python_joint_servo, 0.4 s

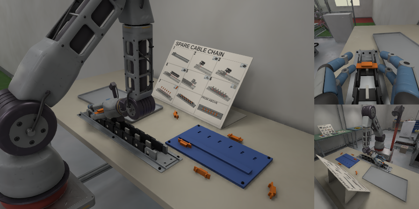R joints 2 38 140 87 68 -88, 639 222 899, 0 93 -37, 100 0 0, 63, tips 18 -40 146, 18 39 146, -18 36 147, -18 -36 147. Torso joints 378. Base. Camera 154 -574 1341, 64 64 -42, 71 -70 3
arm.servo_j([0.033, 0.666, 2.441, 1.522, 1.190, -1.532])
arm.gripper.move(0.063)
arm.move_thumb(0.018, -0.040, 0.146)
arm.move_index(0.018, 0.039, 0.146)
arm.move_middle(-0.018, 0.036, 0.147)
arm.move_ring(-0.018, -0.036, 0.147)
torso.move(0.378)
base.move(0.000, 0.000, 0.000)

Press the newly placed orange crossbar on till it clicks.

arm.servo_j([0.032, 0.644, 2.445, 1.514, 1.191, -1.513])
arm.gripper.move(0.066)
arm.move_thumb(0.018, -0.041, 0.146)
arm.move_index(0.018, 0.041, 0.146)
arm.move_middle(-0.018, 0.040, 0.147)
arm.move_ring(-0.018, -0.040, 0.147)
